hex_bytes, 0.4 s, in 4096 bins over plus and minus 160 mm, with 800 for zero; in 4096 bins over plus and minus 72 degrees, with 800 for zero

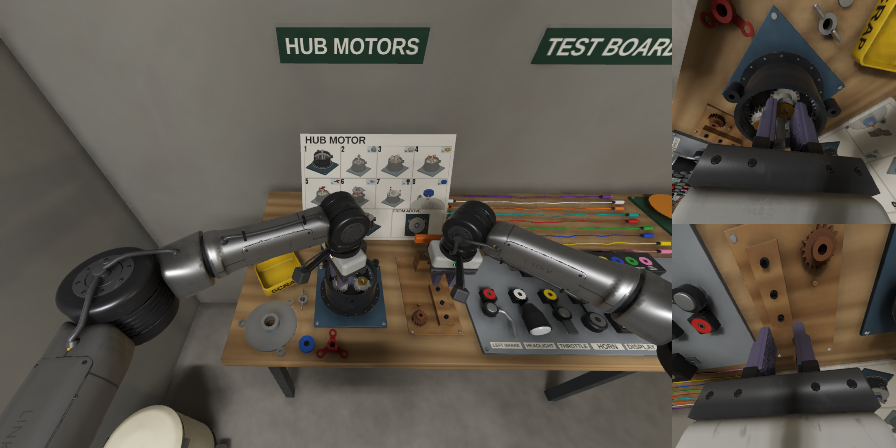R 249 529 341, 1 100 0, -100 1 4, 24. L 14 498 328, 0 100 0, -49 0 87, 19. Base. Head 0 46. Camera 609, 0 72 70, 100 0 0

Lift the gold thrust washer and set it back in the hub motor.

7FB7B99197F57FC7DDBD87FC801808800800800FFF800800800800800
